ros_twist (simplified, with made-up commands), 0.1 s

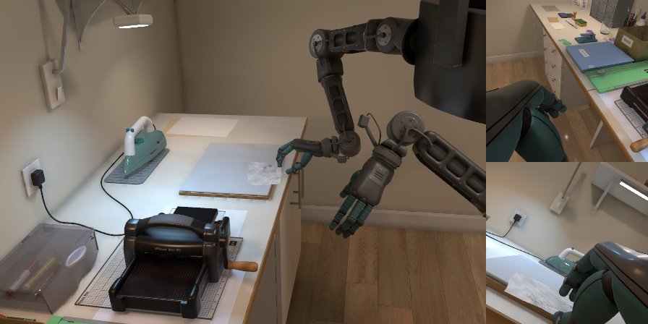R 304 -451 43, 59 -33 -74, 58 -47 67, 21, tips 15 28 124, 21 64 125, 4 66 125, -13 66 122. L 503 106 212, 30 -49 -82, -70 -69 16, 96, tips 15 12 123, 21 -106 124, 4 -106 125, -13 -107 122. Base. Camera 1161 957 824, -41 -81 -42, -88 47 -5

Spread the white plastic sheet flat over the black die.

right_twist: {linear: {x: -0.008, y: -0.025, z: 0.003}, angular: {x: -0.48, y: -0.29, z: 0.05}}
right_gripper: {position: 0.011}
right_thumb: {thumb_x: 0.003, thumb_y: 0.063, thumb_z: -0.013}
right_index: {index_x: 0.000, index_y: -0.032, index_z: -0.003}
right_middle: {middle_x: 0.000, middle_y: -0.015, middle_z: -0.003}
right_ring: {ring_x: 0.000, ring_y: 0.000, ring_z: 0.000}
left_twist: {linear: {x: 0.000, y: 0.000, z: 0.000}, angular: {x: 0.00, y: 0.00, z: 0.00}}
left_gripper: {position: 0.096}
left_thumb: {thumb_x: 0.000, thumb_y: 0.000, thumb_z: 0.000}
left_index: {index_x: 0.000, index_y: 0.000, index_z: 0.000}
left_middle: {middle_x: 0.000, middle_y: 0.000, middle_z: 0.000}
left_ring: {ring_x: 0.000, ring_y: 0.000, ring_z: 0.000}
cmd_vel: {linear: {x: 0.000, y: 0.000}, angular: {z: 0.00}}
